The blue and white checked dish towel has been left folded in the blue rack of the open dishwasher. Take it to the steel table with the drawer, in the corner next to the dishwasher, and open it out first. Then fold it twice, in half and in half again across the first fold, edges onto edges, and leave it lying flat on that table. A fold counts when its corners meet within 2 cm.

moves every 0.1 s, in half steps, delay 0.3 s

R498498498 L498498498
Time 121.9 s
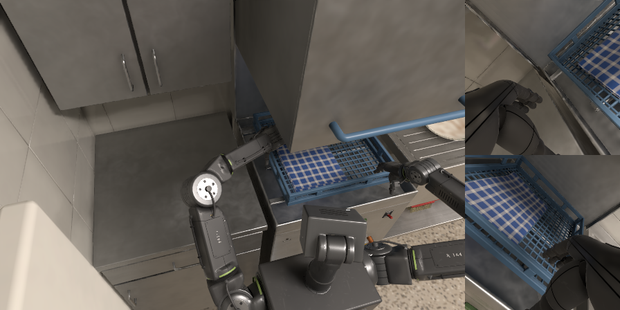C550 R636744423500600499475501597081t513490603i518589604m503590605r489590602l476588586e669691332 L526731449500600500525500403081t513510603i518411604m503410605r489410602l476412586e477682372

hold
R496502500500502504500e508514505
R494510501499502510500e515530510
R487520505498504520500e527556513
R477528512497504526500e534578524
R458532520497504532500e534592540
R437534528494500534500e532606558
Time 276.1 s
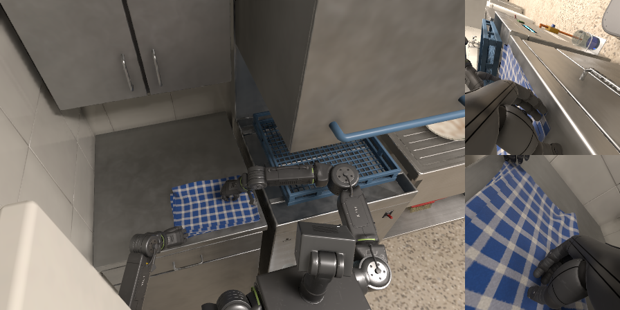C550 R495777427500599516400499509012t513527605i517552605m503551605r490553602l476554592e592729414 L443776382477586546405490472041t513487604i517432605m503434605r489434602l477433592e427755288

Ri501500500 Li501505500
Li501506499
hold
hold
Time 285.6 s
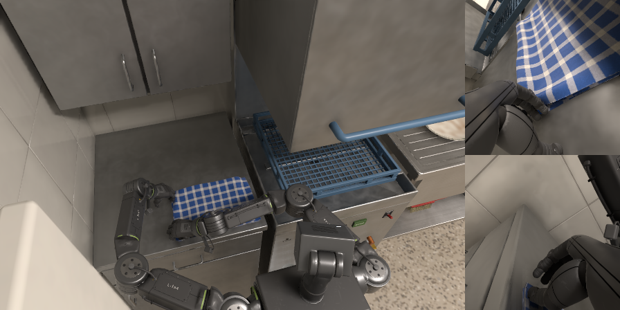C550 R446776385466592518406466497012t513527604i518552606m503551605r490553602l476554592e554741401 L429776423483598510418492444042t513487604i518432606m503434605r489434602l477433592e427730335

R518462504498500498500t499499500 L459458508524510503500
R539458514497500492500t497503500e525460513 L452454513526510501500
R556456522494498485500t497504499 L450454517526510501500
R560458524494498485500 L454458517522508500500
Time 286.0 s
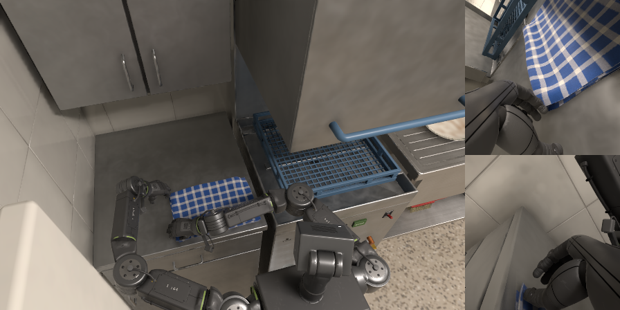C550 R447772385466593518406466497016t516523605i518552606m503551605r490553602l476554592e556738402 L423769424483597520416497447040t513487604i517434606m503434605r489434602l477433592e426730333

R554466522493498487500 L462464516518506500500
R535478512 L475478509512504499500
L490488503
R506496499
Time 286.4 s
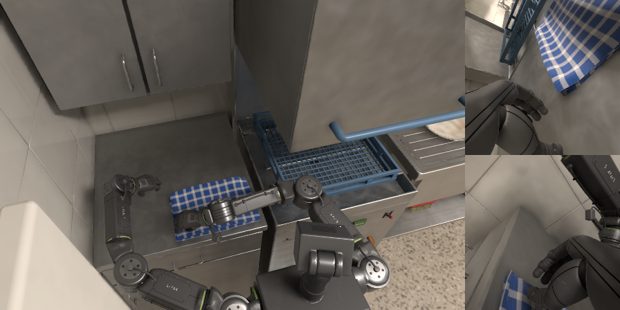C550 R455766388473595515404473497012t513527604i518552606m503551605r490553602l476554592e561733404 L416762427485593533413503451040t513487604i517434606m503434605r489434602l477433592e427731335

R502498498500500498500
hold
hold
R510492497t500497500i500503499m500503500r500503500l501503500 L501492494502500500500t500502500i500498500m500497500r500498500l500497500
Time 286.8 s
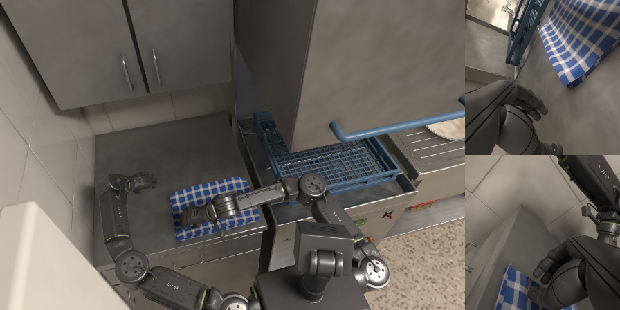C550 R458764389475596513403475497012t513527604i518552606m503551605r490553602l476554592e564731406 L413761428486592537412506452040t513487604i517434606m503434605r489434602l477433592e427731337

R521484494500498502500t500491500i500509499m500509500r500508500l501508500 L497484490504498498500t500508500i500492500m500492500r500492500l500492500
R535466488t500486500i500514499m500514500r500511500l500513500e531466507 L492468479507496495500t500513500i500487500m500487500r500487500l500488498
R550452485498498504500t500483500i500517500m500516500r500512501l500516500e545450509 L489456473509496491500t500513500i500488500m500488500r500488500l500490497
R560438480498496504500t500486500i500514500m500514500r500513500e553448510 L484446464511496489500
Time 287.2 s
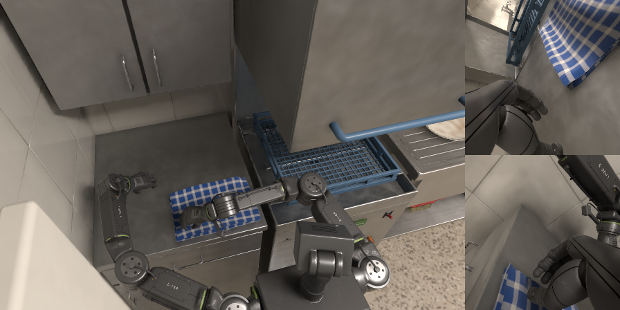C550 R459763389476596513403476497018t513524604i518555605m503555605r490556602l477557592e565730406 L413760428486592537412506452045t513489604i517432606m503431605r489431602l477429592e427731336

R567434477495496506500r500510500e557462512 L482442462511494489500
R569432477497494506500e559470512 L480440462513494489500
R569432477497494506500 L482440462513494489500
R567434479498494504500 L482442462513494489500
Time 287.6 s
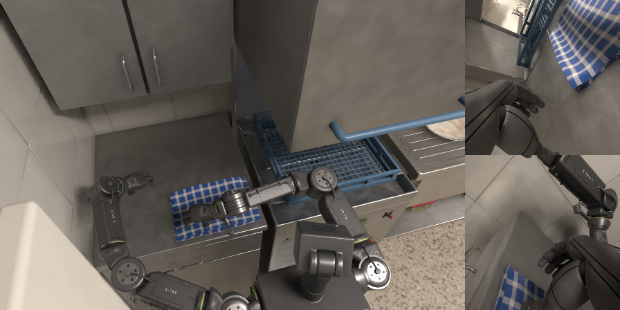C550 R469753386473596512404473495053t513507604i518572605m503572605r490571602l477573592e574722408 L410751423490590543414514450069t513502604i517420606m503420605r489420602l477421590e425730330

R562438480496496504500 L483448466511494489500
R550450485 L487458472509496491500
R535464488498498502500 L492470481507498495500
L497482490
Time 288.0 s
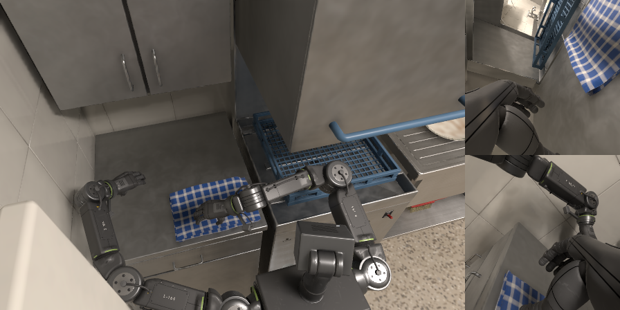C550 R478743383470595510405470493055t513505604i518573605m503573605r490573602l477573592e582718409 L407742418494587549417523449070t513502604i517420606m503420605r489420602l477421590e425730326

hold
R504498498
R504498498
hold
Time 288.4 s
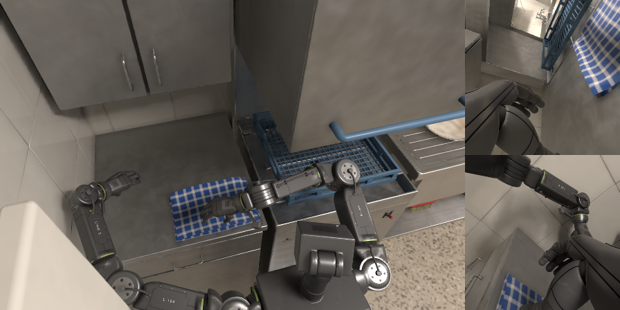C550 R484738381469595508405469493055t513505604i518573605m503573605r490573602l477573592e588716410 L405738415496585552419527449070t513502604i517420606m503420605r489420602l477421590e424730324

hold
hold
hold
hold
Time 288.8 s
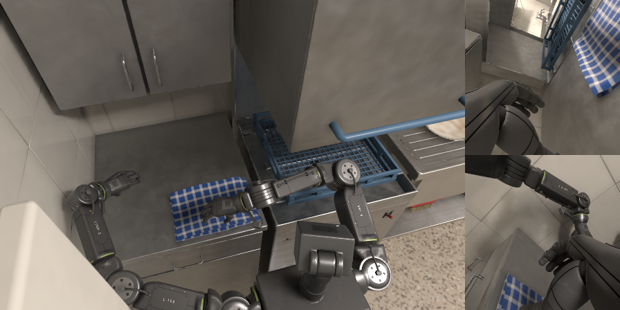C550 R484738381469595508405469492055t513505604i518573605m503573605r490573602l477573592e588716410 L405738415496585552419527449070t513502604i517420606m503420605r489420602l477421590e424729324

hold
hold
hold
hold
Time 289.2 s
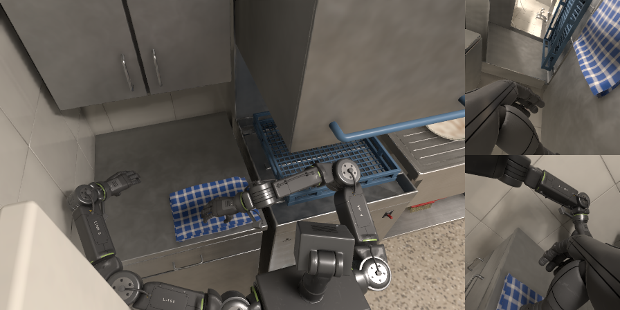C550 R484738381469595508405469492055t513505604i518573605m503573605r490573602l477573592e588716410 L405738415496585552419527449070t513502604i517420606m503420605r489420602l477421590e424729324

done
